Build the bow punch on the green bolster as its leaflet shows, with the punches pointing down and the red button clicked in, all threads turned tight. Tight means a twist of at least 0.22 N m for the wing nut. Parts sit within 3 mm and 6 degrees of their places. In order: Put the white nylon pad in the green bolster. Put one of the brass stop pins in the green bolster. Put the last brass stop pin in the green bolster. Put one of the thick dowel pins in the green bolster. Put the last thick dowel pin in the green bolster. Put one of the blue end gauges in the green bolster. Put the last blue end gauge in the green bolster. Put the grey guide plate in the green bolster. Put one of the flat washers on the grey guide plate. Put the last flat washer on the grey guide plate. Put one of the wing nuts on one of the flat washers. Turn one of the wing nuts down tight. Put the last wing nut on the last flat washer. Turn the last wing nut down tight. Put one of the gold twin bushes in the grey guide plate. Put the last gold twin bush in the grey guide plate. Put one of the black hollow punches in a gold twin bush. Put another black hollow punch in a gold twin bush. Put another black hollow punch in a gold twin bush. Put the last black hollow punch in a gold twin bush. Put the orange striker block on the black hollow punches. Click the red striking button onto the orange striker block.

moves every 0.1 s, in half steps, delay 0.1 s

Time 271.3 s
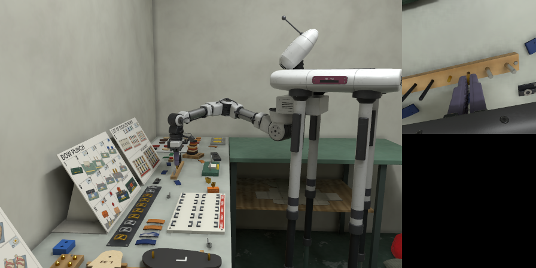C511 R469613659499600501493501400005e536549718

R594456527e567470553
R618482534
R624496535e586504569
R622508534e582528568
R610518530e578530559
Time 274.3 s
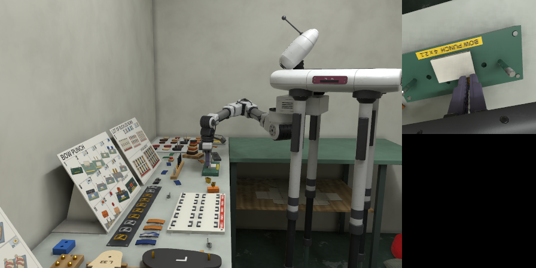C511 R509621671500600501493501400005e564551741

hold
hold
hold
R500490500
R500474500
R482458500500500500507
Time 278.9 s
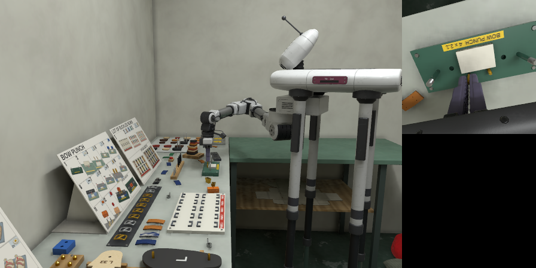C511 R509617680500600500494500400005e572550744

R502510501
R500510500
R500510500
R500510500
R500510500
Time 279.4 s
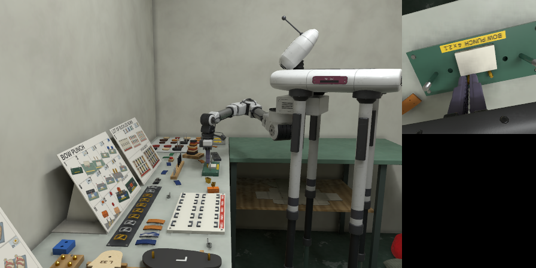C511 R509619680500600500494500400005e572551744

R500508500
hold
hold
R500502500500502500510
hold
hold
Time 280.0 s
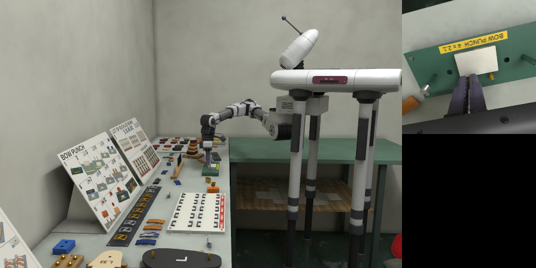C511 R509621680500600500493500400005e572552744

hold
hold
hold
R500496500
R500484500
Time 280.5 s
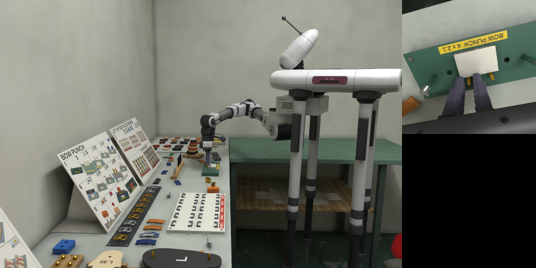C511 R509621680500600500493500400015e572552744

R498466499500500500507
R490436493
R476418481
R448434453
R419466426
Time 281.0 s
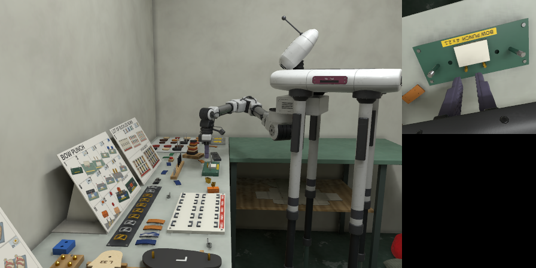C511 R506607677500600500493500400022e567545740

R402490411
R399498409e383506421
R400502410
R399506412
R404518416
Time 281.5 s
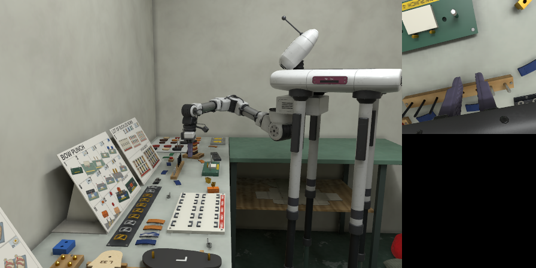C511 R482605654501600500493500400022e539546719

R417534425
R446556452501500503500
R475570478
R493560496
R499540502500500500478
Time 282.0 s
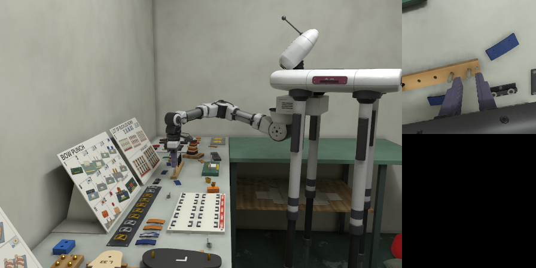C511 R467617641500600501493501400022e528553707

R499518502
R500508500
hold
hold
hold
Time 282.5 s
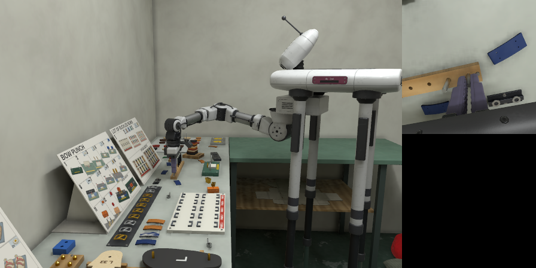C511 R467620641500600501493501400007e527554708

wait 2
R500484500
R502462501
R512428506
R529412513
R567430532
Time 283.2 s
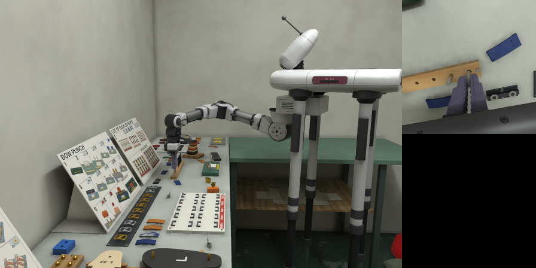C511 R469610642500600501493501400007e530547709

R602466551
R623490562e584486589
R628498562
R627504559
R620512556
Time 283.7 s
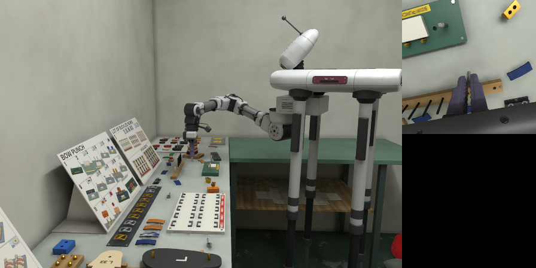C511 R496603655499600501493501400007e552542730

R591534543
R558556528
R526556511
R509538505
R502518501
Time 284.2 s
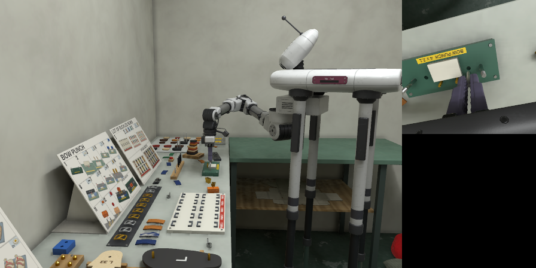C511 R512612663500600501493501400007e562545738

hold
hold
hold
R500502500
R498502499
R498504499
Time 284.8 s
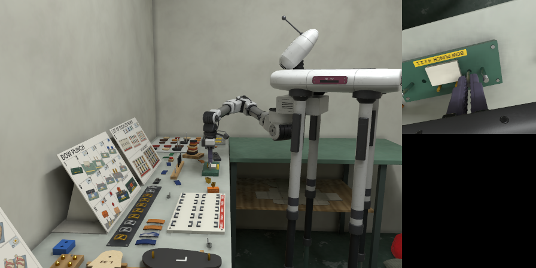C511 R512615664500600501493501400007e562546738

R500508500
R500510500
R500510500
R500508500
R500510500
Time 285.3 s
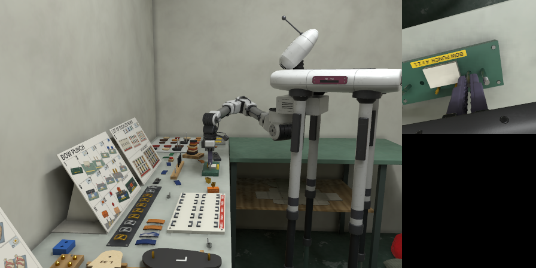C511 R512617664500600501493501400007e561547738

R500510500
R500510500
R500506500
hold
R500502500
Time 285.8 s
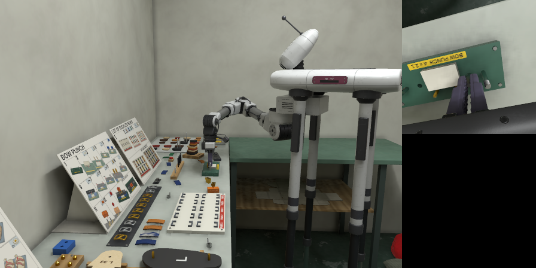C511 R512619664500600501493501400007e561548738

hold
hold
R500502500500500500510
R500502500500500500508
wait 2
R500492500
R500478500
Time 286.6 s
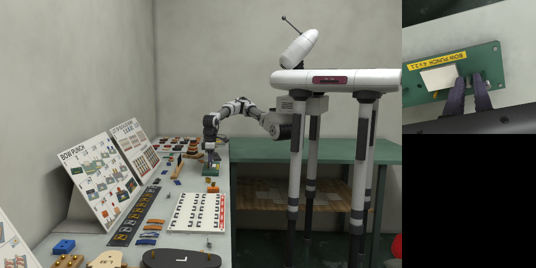C511 R512619664500600501493501400015e561548738

R498452499
R494422499
R471416491500500500507
R430436479
R395464468e424498451
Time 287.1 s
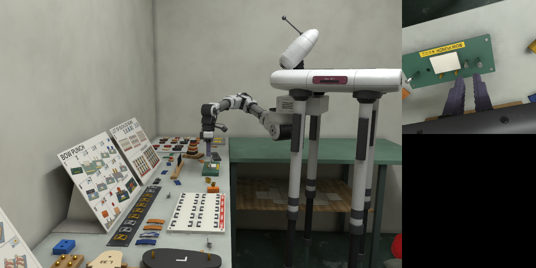C511 R506602662500600501493501400015e559541734

R381486465
R376498465
R374502464
R386522468
R409556475
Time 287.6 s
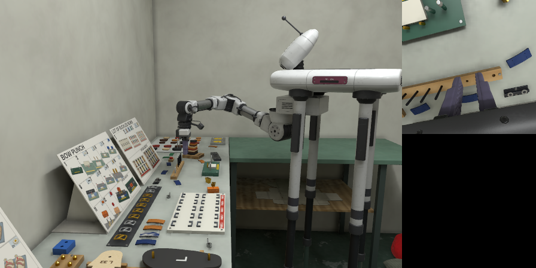C511 R475601652501600501493501400022e537544717

R442578486
R474582493
R494568499
R500548500
R500526500499500502478
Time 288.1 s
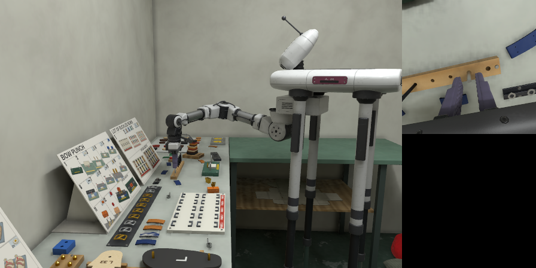C511 R468618650500600501493501400022e532552713

hold
hold
hold
hold
R500502500
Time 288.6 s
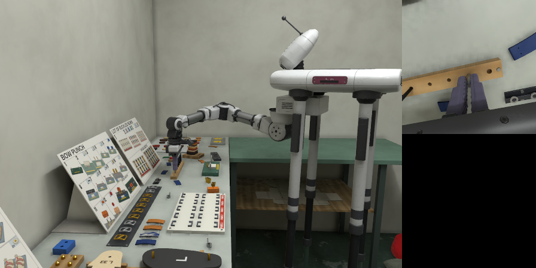C511 R468620650500600500493500400007e532554714

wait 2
R500486500
R500466500
R506434505
R519416515
R549428539
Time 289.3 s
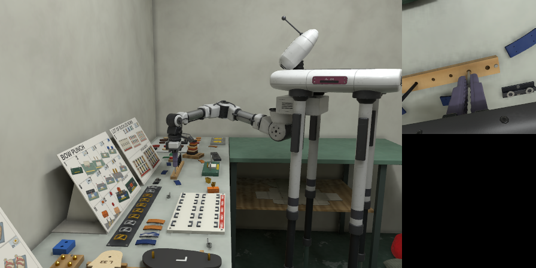C511 R468613651500600500493500400007e533551714

R580460562
R601486579
R606496582e601496584
R607500580
R605502580
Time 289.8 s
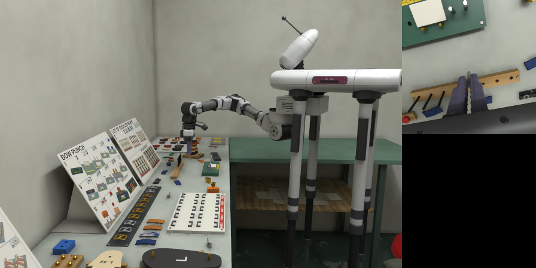C511 R488603666499600501493500400007e552544730

R603506579
R597514573
R572536553
R541554530
R516552513
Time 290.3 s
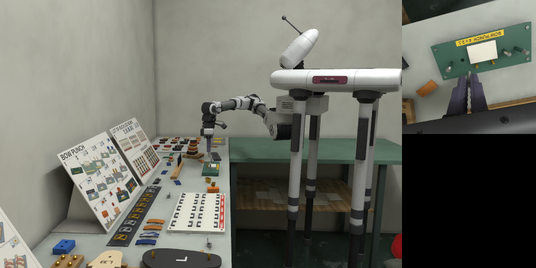C511 R513608685500600500493500400007e581547746

R504536505
R502516501
hold
R500500500
hold
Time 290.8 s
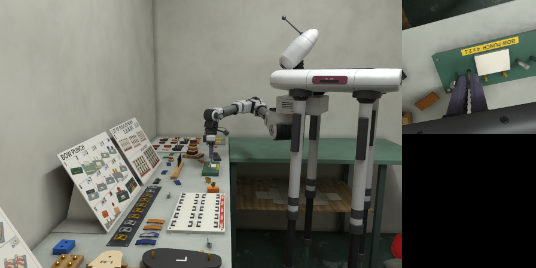C511 R514614686500600501493501400007e581549746

hold
R499502502
R499504502
R500508500
R500510500
R500510500
R500510500
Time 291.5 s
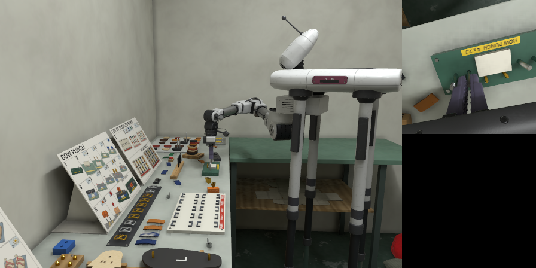C511 R514616687500600501493501400007e581550747

R500510500
R500512500
R500510500
R500508500
R500506500
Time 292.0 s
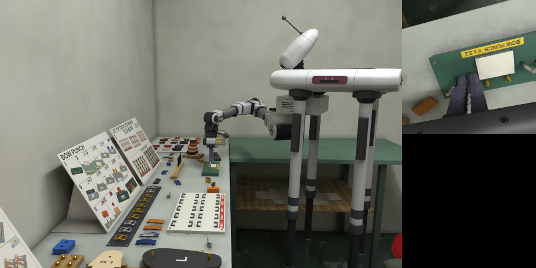C511 R514618687500600501493501400007e581551747

hold
hold
R500502500500500500510
R500502500500500500508
hold
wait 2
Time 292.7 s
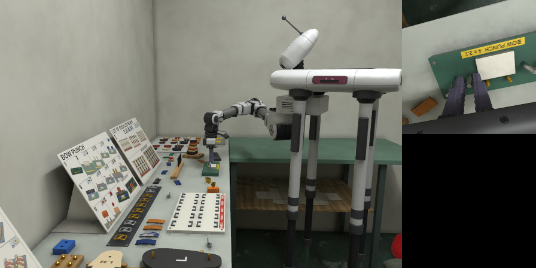C511 R514619687500600501493501400015e581551747

R500500500
R500492500
R500478500500502500500
R496450503500516500500
R491418504500536500500e509460491
R469416520500556500540e500456487
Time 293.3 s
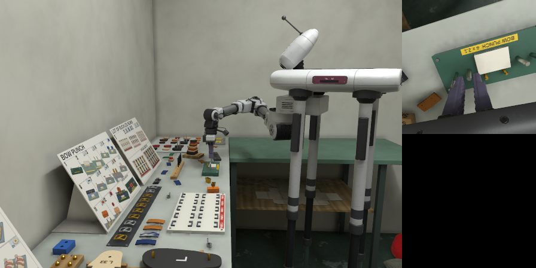C511 R513609687500600501481501402015e582546746

R432440544500568500540e480464483
R401470564500570500540e460478481
R389490571500566500540
R388498572500564500534
R385500573500564500500
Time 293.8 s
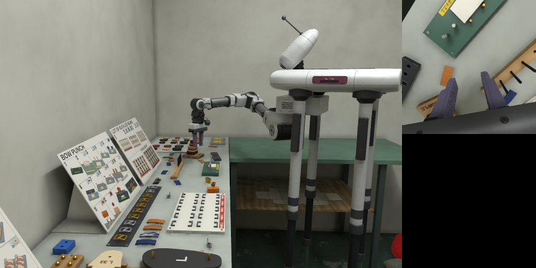C511 R490600702500600500430500429053e572541741

R385502573502564501500
R385504573502564501500
R387504574502564501500
R390504573502562501500
R404514563504554502500
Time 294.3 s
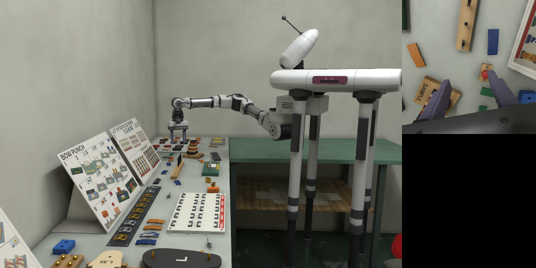C511 R461600720501600500402500478058e551545730

R429532546504540502500
R455542531501524503500
R478540516501512503500
R493526505
R498512499
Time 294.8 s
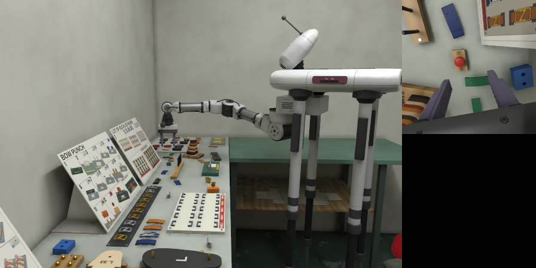C511 R451608727500600500400500499058e541551724

hold
hold
hold
B504501500
B515503499
B531506498
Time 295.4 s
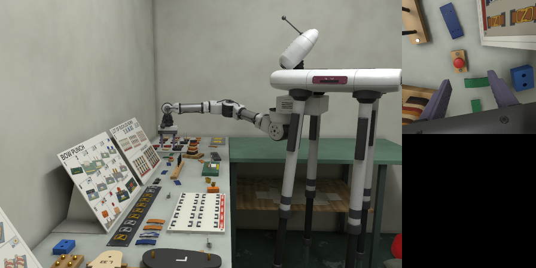C511 R450608727499600501400499499058e539551725

B545509498
B554511498
B556512497
B552511497
B541508498
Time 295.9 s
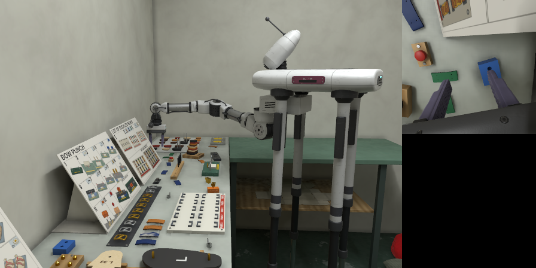C511 R427608738499600501400499500058e516551735

B527505499
hold
hold
hold
hold
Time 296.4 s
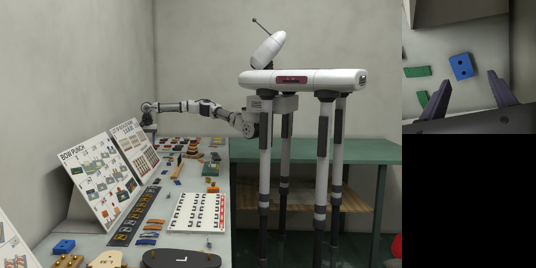C511 R419608741499600501400499500058e510551738

hold
hold
hold
R503510499500498500500
R506524501500496500500
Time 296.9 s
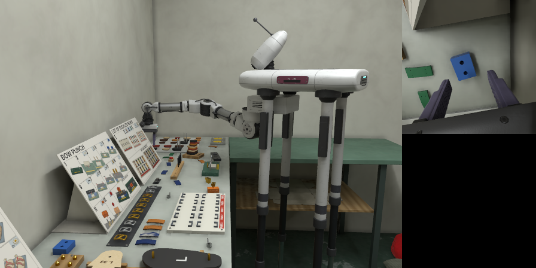C511 R419609741499600501400499499058e510551738

R511544501500492500500
R514558498500490500500
R512562499500492500500
R507552499
R503536499500498500500
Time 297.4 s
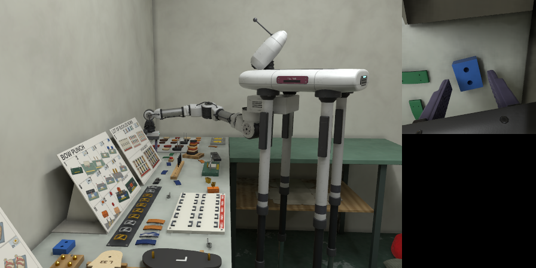C511 R422621742499600501400499494058e512556742

R500524500
R500514500
R500504500
hold
R500498500500500500460
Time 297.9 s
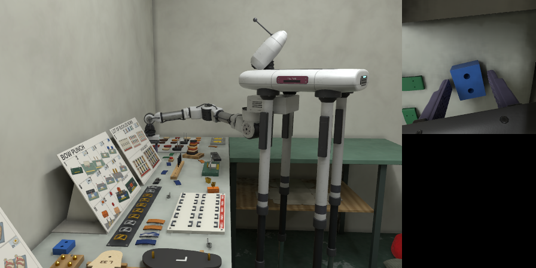C511 R422625742499600501400499493058e512558742

R500500500500500500460
R500500500500500500460
hold
R500500500500500500460
R500500500500500500490
R500500500500500500490
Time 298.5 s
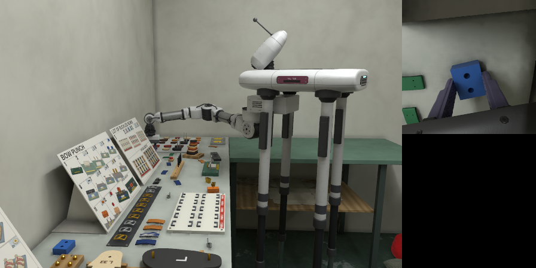C511 R422625742499600501400499493041e512558742

R500500500500500500490
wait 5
R500484500
R500462500
R500426500500504500500
R500396500500508500500
R502374501500510500500
R512372504501510498500
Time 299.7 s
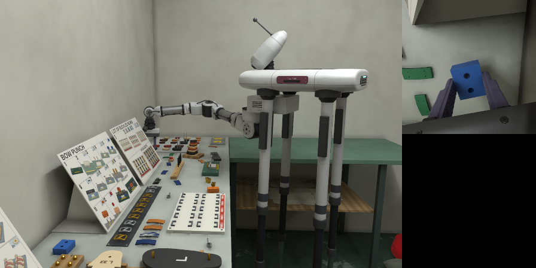C511 R422609742499600501400499497041e513549740

R549400519500512500500
R589438537500512500500
R617472552498514499500
R625492554498512499500e621490563
R630502554499512497500e622508559
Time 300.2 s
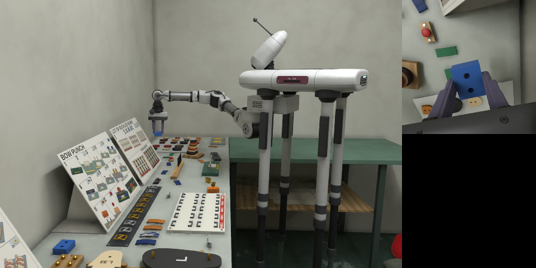C511 R437590748499600501400499506041e528539747

R631502557498510499500
R631500557498510499500
R630500554498512499500
R630502554499512497500
R629502556498510499500
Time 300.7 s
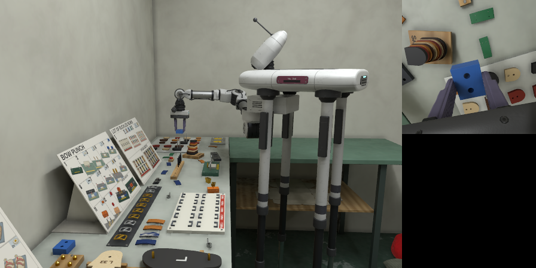C511 R473590764499600501401499517041e566538758

R629502556500510500500
R630500554500512500500
R630500554499512497500
R629500556498510499500e605512476
R627502555500510500500e600516473
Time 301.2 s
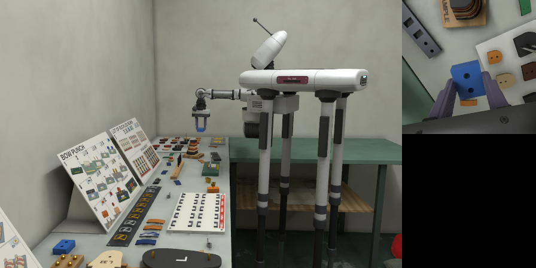C511 R506590778500600501404500526041e596538755

R627502555500510500500
R627498555501510498500
R627500555501512498500
R627500555500512500500
R627500555500512500500
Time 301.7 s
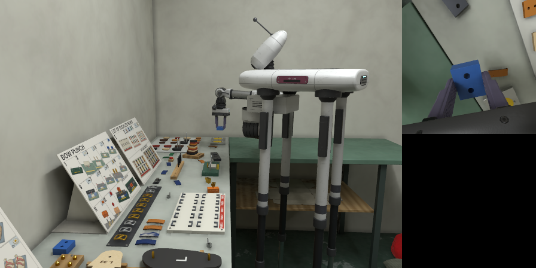C511 R539590792500600501407499536041e618542745

R627498555501510498500
R627500555501510498500
R627500555500510500500
R627500555500512500500
R627500555501512498500e523500478
